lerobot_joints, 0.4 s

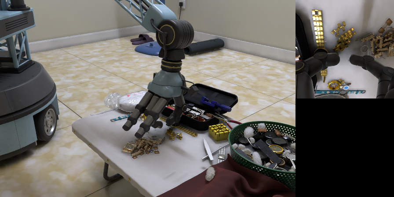R joints -93 78 -43 56 40 63 100, 322 823 271, 10 -10 -99, 72 -68 14, 19, tips 0 -22 158, 30 124 157, 0 20 160, -30 122 160. Torso joints 29. Camera 1136 874 723, -91 -11 -41, -12 99 -1
{"j1.pos": -92.6, "j2.pos": 78.2, "j3.pos": -42.8, "j4.pos": 55.6, "j5.pos": 40.1, "j6.pos": 62.6, "j7.pos": 100.3, "grip.pos": 12, "thumb_x.pos": 0.0, "thumb_y.pos": -22.1, "thumb_z.pos": 157.9, "index_x.pos": 30.3, "index_y.pos": 124.4, "index_z.pos": 157.3, "middle_x.pos": 0.0, "middle_y.pos": 19.8, "middle_z.pos": 159.9, "ring_x.pos": -30.3, "ring_y.pos": 121.7, "ring_z.pos": 159.7, "t1.pos": 29.5}

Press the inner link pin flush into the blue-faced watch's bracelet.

{"j1.pos": -92.6, "j2.pos": 78.4, "j3.pos": -42.8, "j4.pos": 55.2, "j5.pos": 40.0, "j6.pos": 62.7, "j7.pos": 100.6, "grip.pos": 12, "thumb_x.pos": 0.0, "thumb_y.pos": -22.0, "thumb_z.pos": 158.0, "index_x.pos": 30.3, "index_y.pos": 124.6, "index_z.pos": 157.2, "middle_x.pos": 0.0, "middle_y.pos": 19.9, "middle_z.pos": 159.8, "ring_x.pos": -30.3, "ring_y.pos": 125.9, "ring_z.pos": 155.6, "t1.pos": 29.4}
